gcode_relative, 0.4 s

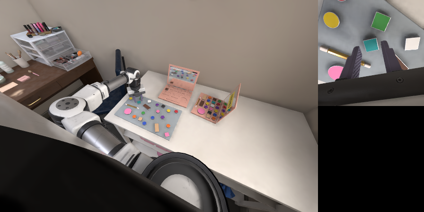R 645 390 42, 0 0 -100, 69 -72 0, 36. Base. Camera 238 32 623, 56 27 -78, 43 -90 0

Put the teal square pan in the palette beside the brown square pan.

G91 G1 X-0.8 Y-0.4 Z-13.0 A0.0 B0.0 C0.6 S36.3
